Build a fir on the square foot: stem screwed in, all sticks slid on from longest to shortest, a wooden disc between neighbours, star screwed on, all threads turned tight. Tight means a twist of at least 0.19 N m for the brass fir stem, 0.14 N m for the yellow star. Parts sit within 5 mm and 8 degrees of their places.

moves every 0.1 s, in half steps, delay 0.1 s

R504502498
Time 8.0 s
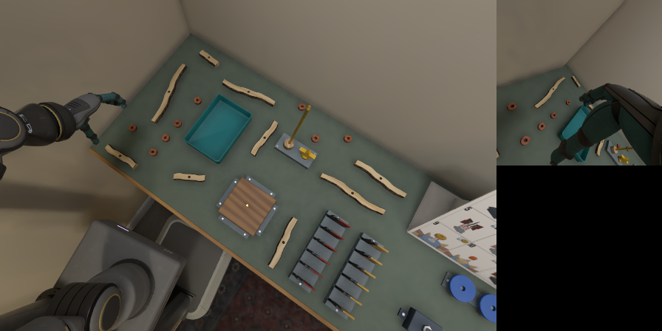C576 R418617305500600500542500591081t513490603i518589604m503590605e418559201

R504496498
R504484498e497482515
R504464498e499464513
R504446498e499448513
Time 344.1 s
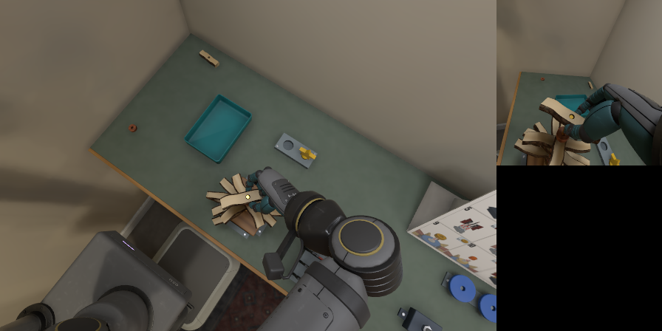C576 R499603262459591489473500596009t514524605i513553605m505537553e471559191

R503550499
R504552500t500507498
R504544500
R504532500t500505499i501495499
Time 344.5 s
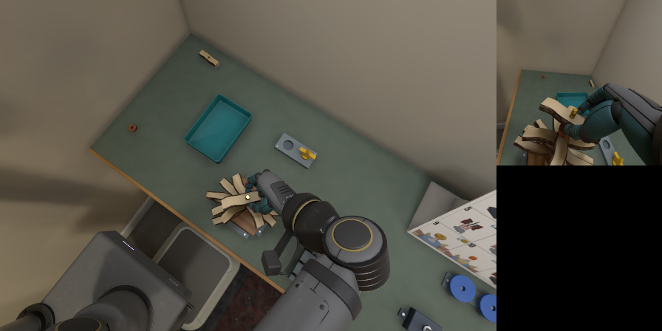C576 R499608262459590489473500596009t514524605i513553605m505537553e472559191

Rt500502500i500498500
Rt500499500i500501500
Rt500499500i500501500
Rt500498500i500502500
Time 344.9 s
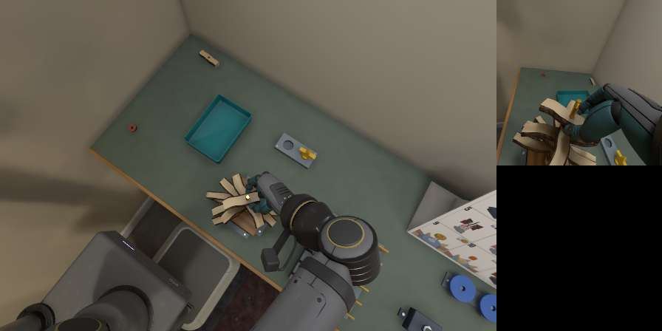C576 R499612262459591489473500596010t514523605i513554605m505537553e473560191

Rt500497500i500502500
Rt500494500i500506500m500500501
Rt500492500i500508500m500499505
Ri500507500m500500505
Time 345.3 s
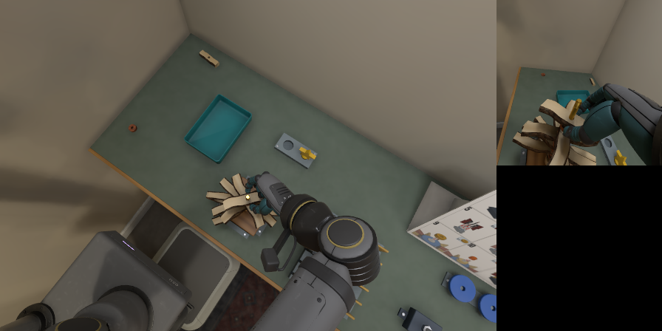C576 R499612262459591489473500596015t513520605i513557605m505537554e473560190

Ri500505500m500500505
Rt499499500m500500505
hold
hold
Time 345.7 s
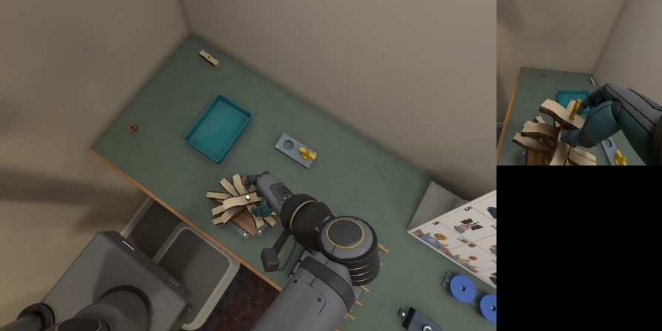C576 R499612262459591489473500596024t513514605i513564605m505537560e473560190

hold
R512486500
R521466504
R538438510
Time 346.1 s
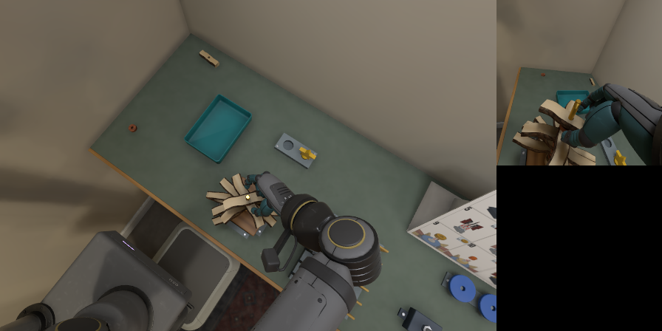C576 R499611262459591489473500596024t513514605i513565605m505537562e473560191

R547422519500502500500
R526432538500506500500
R491460558500510500500
R448500574500512500500
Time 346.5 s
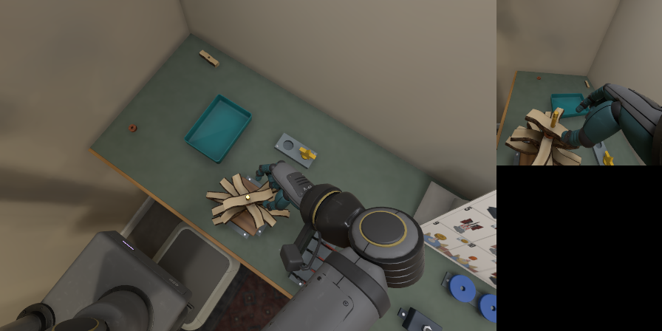C576 R504601266459591489474500597024t513514605i513565605m505537562e475562195

R419534578500514500500
R402556578500516500500
R396568576500518500500
R394572577502518501500
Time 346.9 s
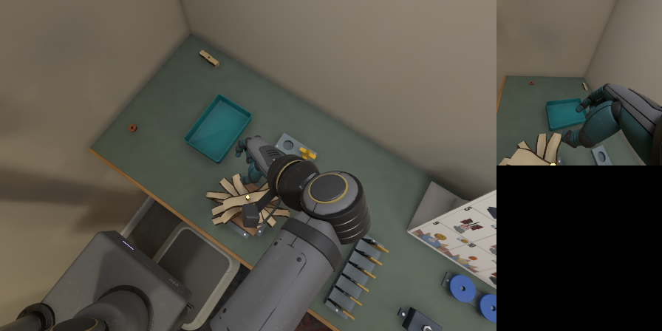C576 R492605278458591492481500598024t512514605i513565605m505537562e471558197

R391572577502518501500
R391574577500516500500
R389572576500516500500
R389572576500516500500
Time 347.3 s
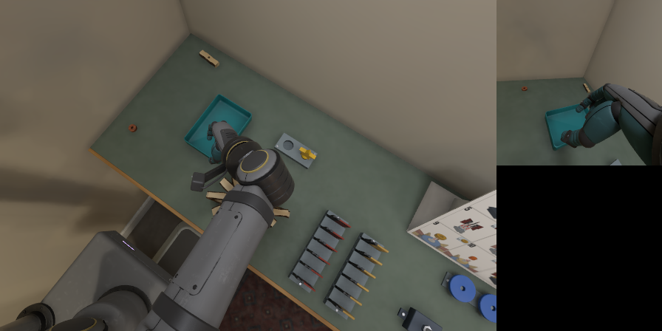C576 R475615291457590496490500599024t512514605i513565605m505537562e466554199

R389572576501518498500
R389572576501518498500
R389572576503516499500
R387574575502516501500
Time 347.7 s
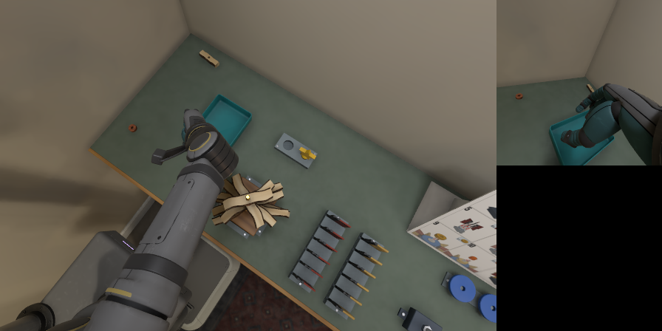C576 R458626303458591499499501600024t512514605i513565605m505537562e464554205

R388576571502516501500
R386578567500516500500
R386580562501514498500
R384584554501512498500
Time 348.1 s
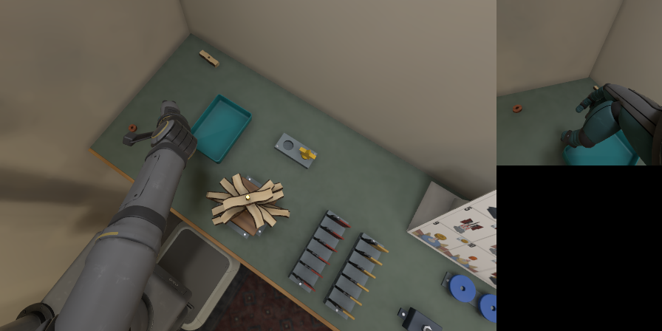C576 R441637314457590502507501600024t512514605i513565605m505537562e462556216

R383588548501512498500
R382590538500510500500
R383592534500510500500
R393588526501508498500
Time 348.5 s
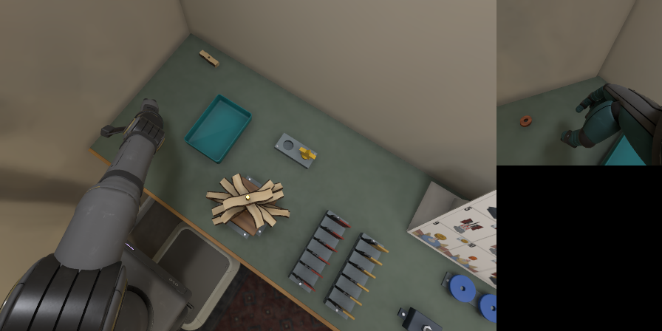C576 R422650323458590505513501599024t512514605i513565605m505537562e457561229

R405580518
R427564510503504499500
R449546505
R473530502
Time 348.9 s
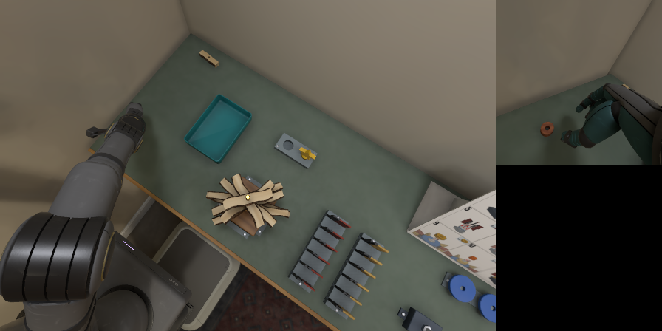C576 R408662326458591507516500599024t512514605i513565605m505537562e449567240

R488516500500502500500
hold
hold
hold
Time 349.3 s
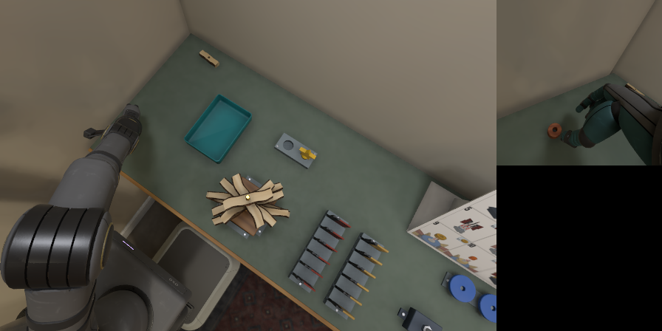C576 R405664327458591507517500599024t512514605i513565605m505537562e447569242

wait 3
R503504495
R504504493
hold
hold
R503504495
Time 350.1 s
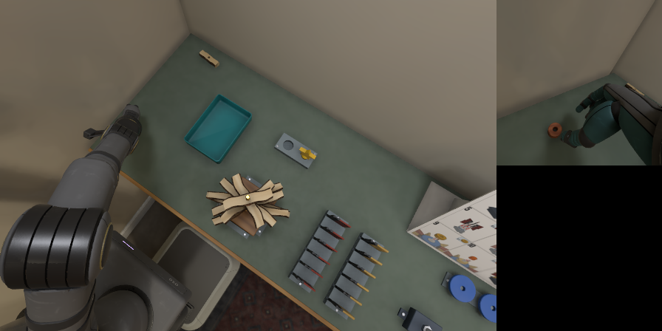C576 R405664326458591507517500599024t512514605i513565605m505537562e447568242

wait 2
R497516498
R488530500
R480546501
R476556504
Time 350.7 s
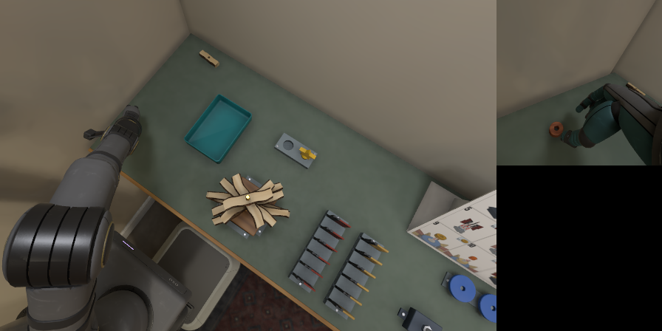C576 R404666326458591507517500599024t512514605i513565605m505537562e447569243

R477556502
R483552501
R489544498
R495534497
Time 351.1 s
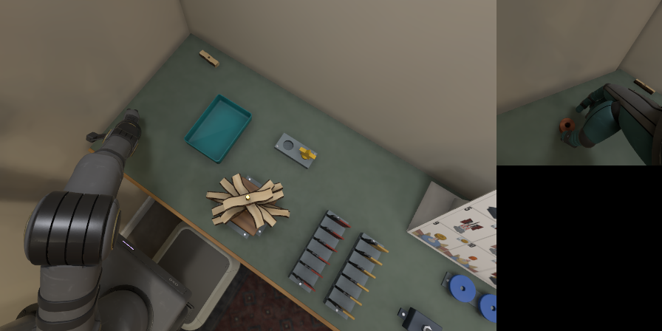C576 R400673327458591507517500599024t512514605i513565605m505537562e446575247

R499522497
hold
R504506498
Rt500504500i500497500
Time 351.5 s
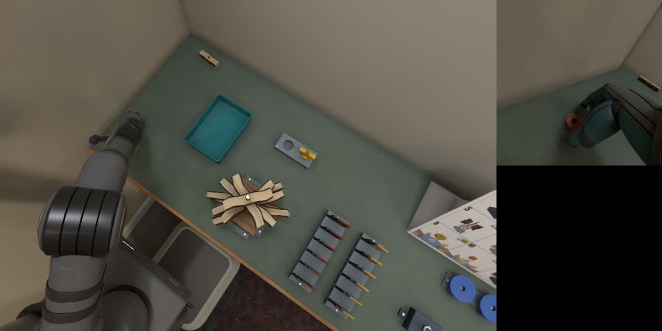C576 R399677327458591507517500599024t513514605i513565605m505537562e446578249

Rt500506500i500495500
Ri500495500
Rt500506500i500495500
Rt500505500i500495500
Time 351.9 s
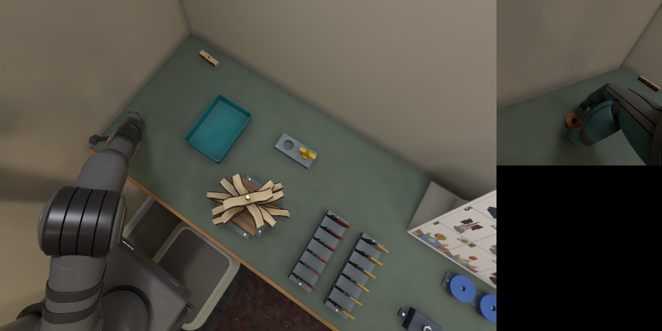C576 R399677327458591507517500599018t513518605i513560605m505537562e446578249

Rt499506500i500495500
Rt499506500i500494500
Rt499506500i500494500
Rt499504499i500496499
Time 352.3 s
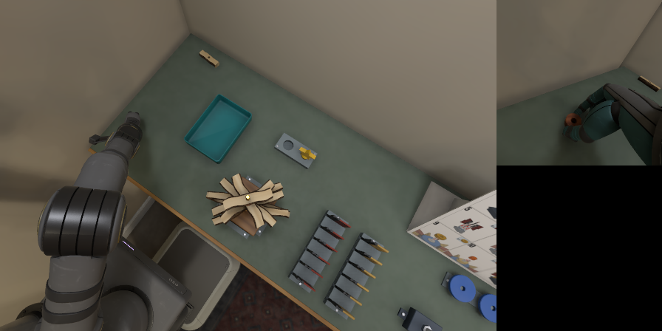C576 R399677327458591507517500599013t514521605i513556606m506537562e446578249

Rt500505498i501496498m500500498
Rm500500497
hold
Rt499505499m500500497
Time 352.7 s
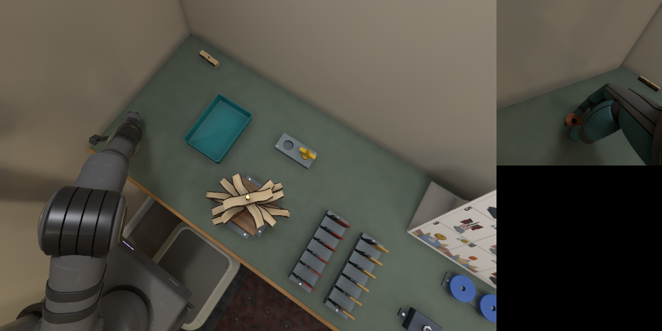C576 R399677327458591507517500599012t514521605i513555605m506537560e446578249

hold
hold
R508486495
R514464493
R529434485
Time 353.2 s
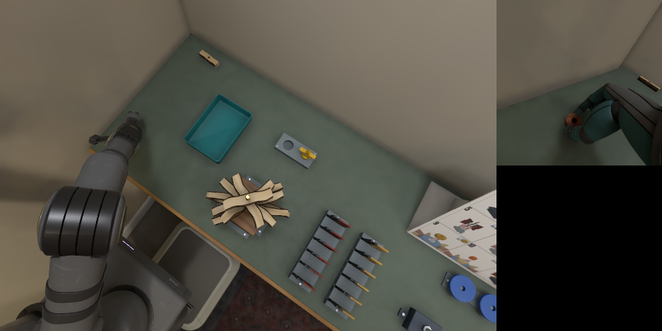C576 R399677327458591507517500599012t513522605i513555605m506537558e446578249

R547412475
R567400462499496502500
R584400452499494502500
R596404440499490502500
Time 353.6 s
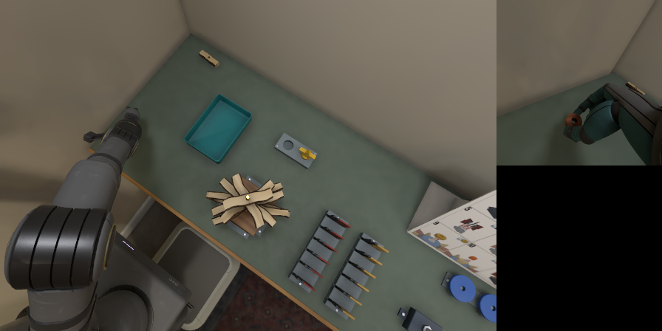C576 R406663324458591507516500599012t513522605i513555605m506537558e448569242

R602410435500490500500
R604412431498488499500
R607414431498488499500t501505499
R605414430497488501500
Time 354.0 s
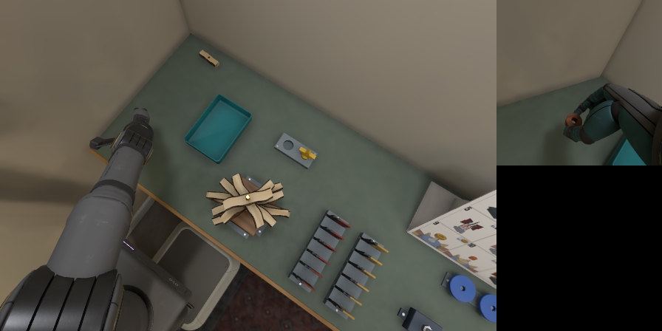C576 R421648315458591505511499599012t513522605i513556605m506537558e457559227

R607414431499488502500
R607414431499488502500
R607412431499488502500
R605412430499488502500
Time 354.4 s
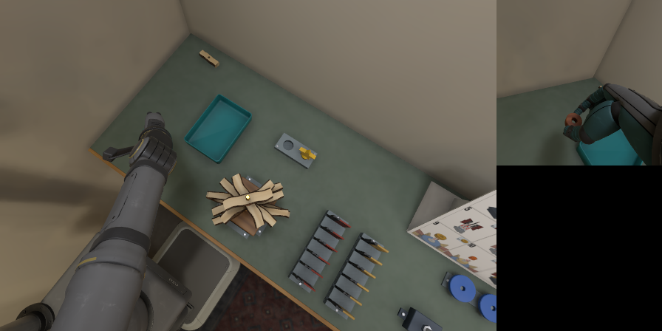C576 R436635305458591503506500600012t513522605i513556605m506537558e462554210

R605412430499488502500
R607412431500488500500
R605412432499486502500
R605412432499486502500
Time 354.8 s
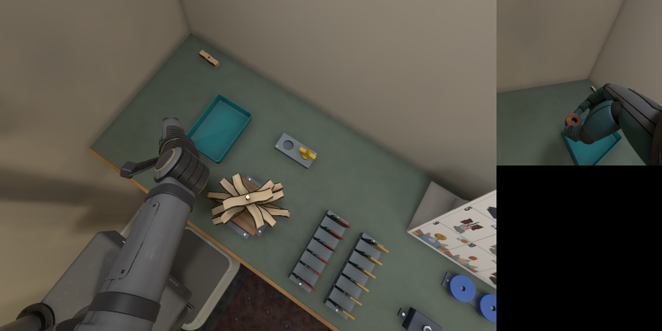C576 R452621294458591500500499600012t513522605i513556605m506537558e462551196

R605412432499488502500
R605410432500488500500
R607412431500488500500
R611418431499486502500
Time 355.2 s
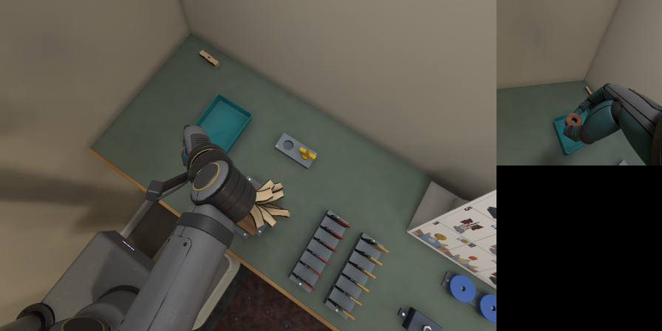C576 R468607284458591498493499600012t513522605i513556605m506537558e461551189

R616428430499484502500
R624448430499482502500
R628468430500480500500
R622490436500480500500
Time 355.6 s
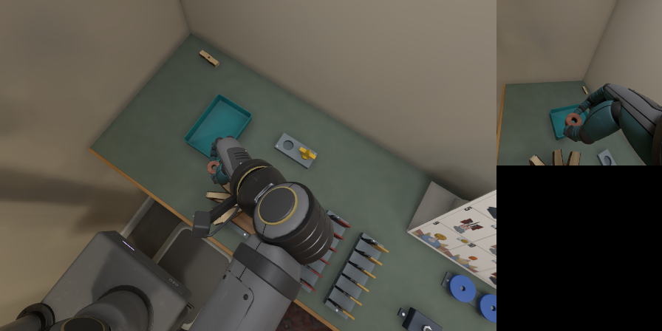C576 R485596273458591494485499599012t513522605i513556605m506537558e465554187

R610506444500480500500
R586514458497484501500
R562516471497488501500
R537512483
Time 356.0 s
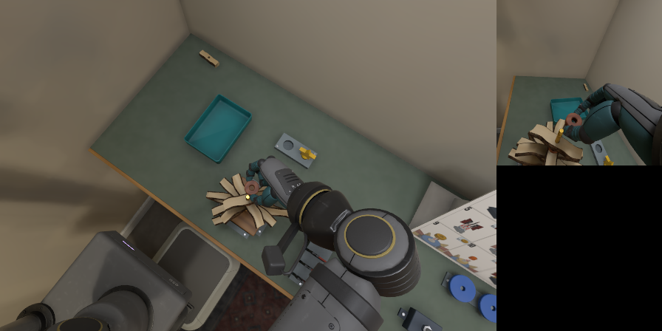C576 R500596265459591490476499597012t513522605i513556605m506537558e474562189

R519508493500496500500
hold
hold
hold
hold
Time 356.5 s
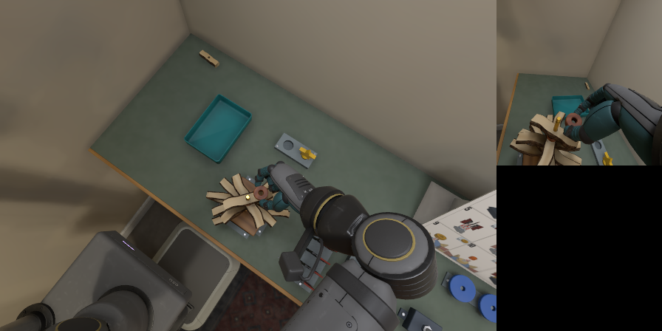C576 R503597263459591489474500596012t513522605i513556605m506537558e477565191

hold
Rt502505499
hold
R506500502
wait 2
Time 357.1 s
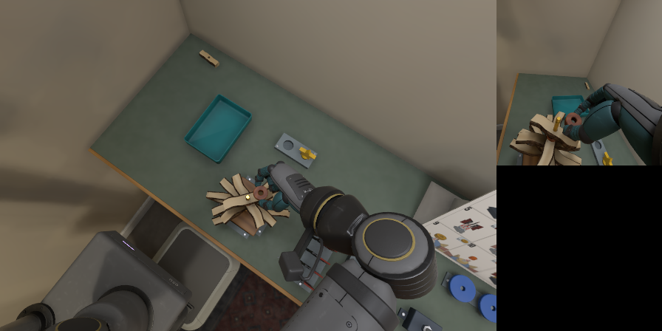C576 R503597263459591489474500596012t515522605i513556605m506537558e477565191

hold
hold
R494502498t499505499
R484502495
R474504493
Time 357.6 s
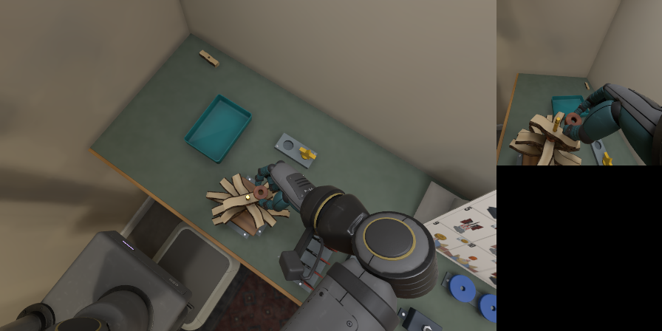C576 R503597264459590489474500596012t515522605i513556605m506537558e477565191

R473506490
R478508493
R487508494
R495510497
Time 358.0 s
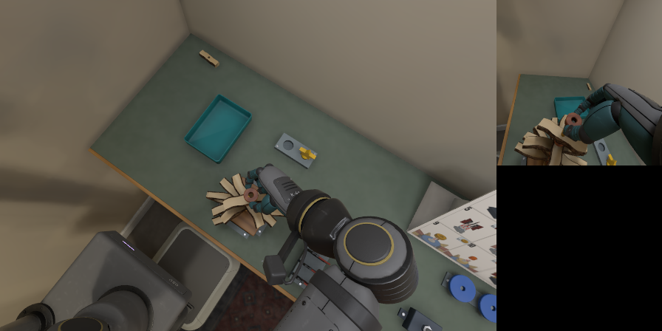C576 R499598262459591489474500596012t514522605i513556605m506537558e474562188

R498512499
R500512500
R503512499
hold
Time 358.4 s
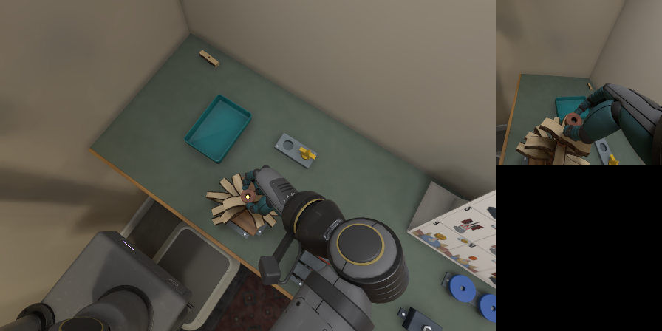C576 R498599262459591489474500596012t514522605i513556605m506537558e473561186

hold
R504504500
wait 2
R504508500
R504514500
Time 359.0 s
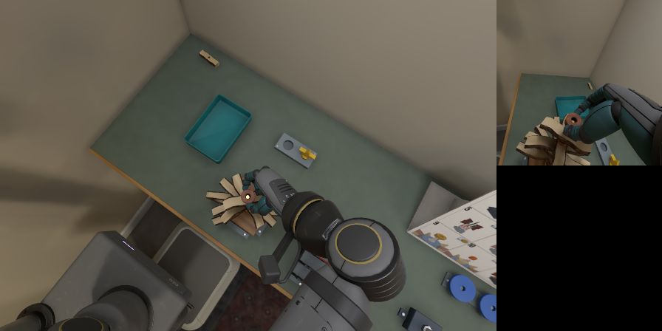C576 R498600262459591489474500596012t514522605i513556605m506537558e474561186

R504520500
R504520500
R503516499
hold
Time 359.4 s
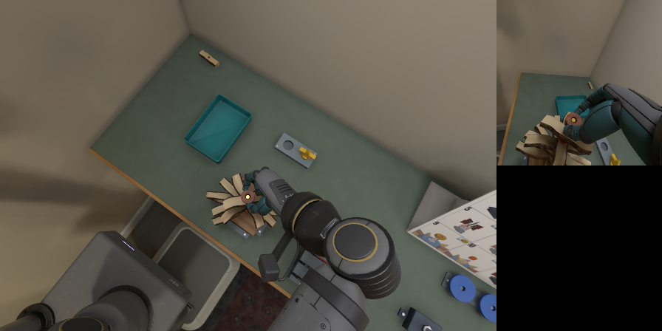C576 R498602262459591489474500596012t514522605i513556605m506537558e474562186

hold
R504504500
hold
hold
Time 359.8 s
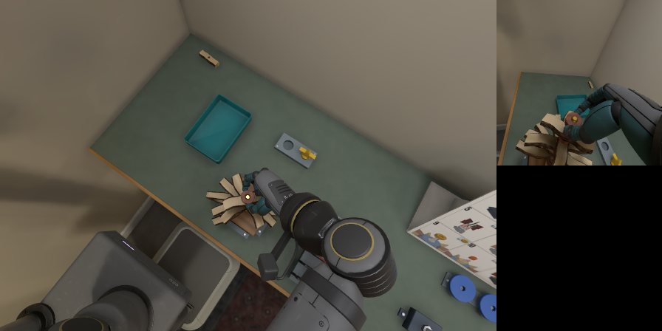C576 R498603262459590489474500596011t514522605i513556605m506537558e474562186

R504518500
R504534500
R504538500
R504532500t500503500i500497500
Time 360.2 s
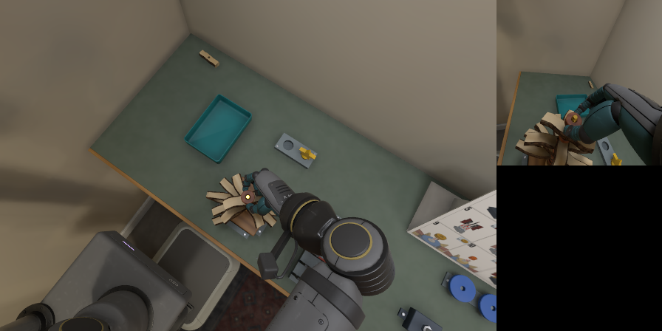C576 R498605262459591489474500596011t514522605i513555605m506537558e474562186

R503520499t500501500i500499500
Rt500499500i500501500
hold
Rt500498500i500502500
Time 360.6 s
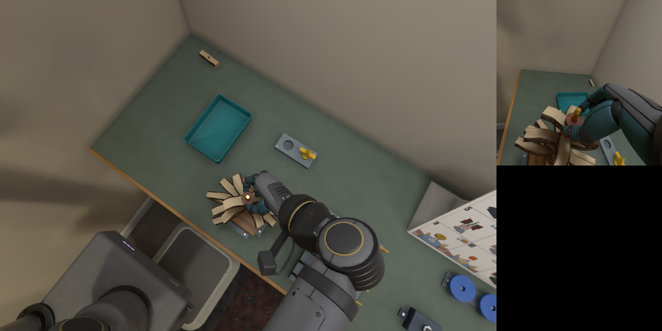C576 R498609262459590489474500596013t514521605i513556605m506537558e475563185

R504502500t500497500i500503500
Rt500494500i500506500m500500501
Rt499494500i500506500m500500503
hold
